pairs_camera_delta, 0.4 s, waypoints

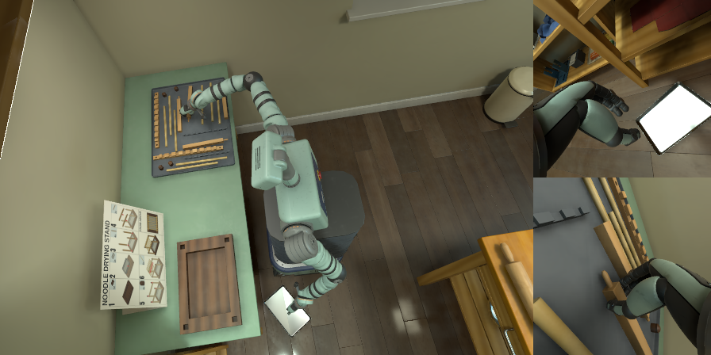R -417 -338 1813, 0 8 100, -99 15 -1, 15, tips 14 27 104, 17 56 106, 3 53 106. L 148 688 1806, 21 28 94, 73 -69 4, 32, tips 13 -17 104, 18 -60 105, 3 -63 105. Base. Camera 2300, -6 -41 -91

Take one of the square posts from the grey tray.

R: position x=+1 y=-7 z=-7 rotation rx=+0.4 ry=+0.6 rz=-0.3 grip=-15 thumb thumb_x=-2 thumb_y=+7 thumb_z=-2 index index_x=+0 index_y=-5 index_z=-1 middle middle_x=+0 middle_y=-7 middle_z=-3 | L: position x=+0 y=+0 z=+0 grip=-1 thumb thumb_x=+0 thumb_y=+1 thumb_z=+0 index index_x=+0 index_y=+0 index_z=+0 middle middle_x=+0 middle_y=+0 middle_z=+0
